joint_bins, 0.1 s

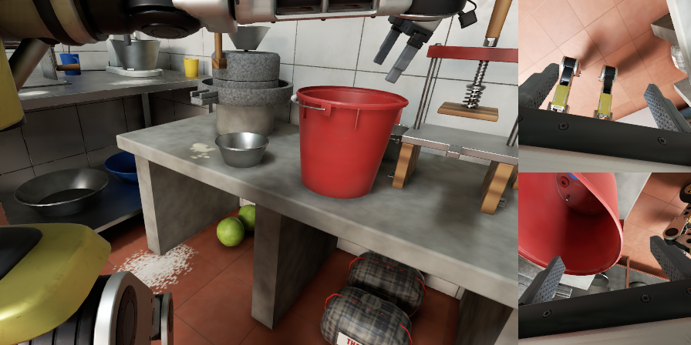R joints 75 103 -60 65 109 -100 -110, 275 -647 346, 28 26 -92, -94 25 -22, 110. L joints 109 8 -85 85 -72 98 -100, 403 -34 378, 0 0 -100, 0 -100 0, 110. Torso joints 309. Camera -351 -269 395, 90 -16 -42, -16 -99 3

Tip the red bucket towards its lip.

133 127 123 121 129 126 111 255 129 128 128 127 129 129 128 255 126
